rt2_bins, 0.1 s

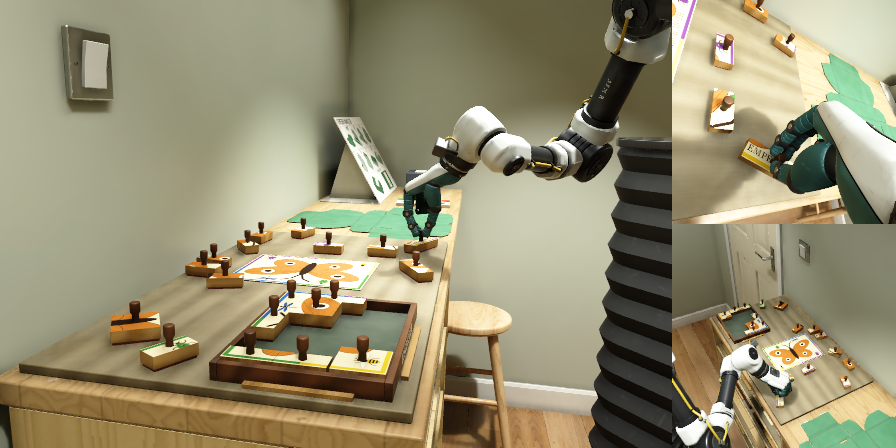R 292 -428 54, 0 0 -100, 38 -93 0, 4, tips 15 36 124, 24 54 125, 7 57 125, -10 40 65, -21 39 58. Base. Camera 945 492 277, -44 -88 -19, -89 45 1

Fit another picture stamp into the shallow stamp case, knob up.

0 128 128 136 128 128 128 255 128 128 128 128 128 128 127 127 127 128 128 127 128 129 127 128 128 128
